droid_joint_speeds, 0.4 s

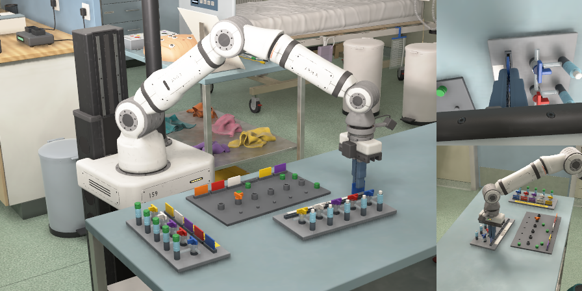R joints -22 46 69 0 65 -57, 676 248 919, 0 -1 -100, 98 -19 0, 2. Torso joints 445. Base. Camera 1713 -1031 1604, -74 59 -34, 63 77 -3

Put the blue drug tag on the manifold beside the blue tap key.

[0.00, 0.01, 0.00, 0.00, -0.01, 0.00, 1.00, 0.000, 0.000, 0.000, 0.000]
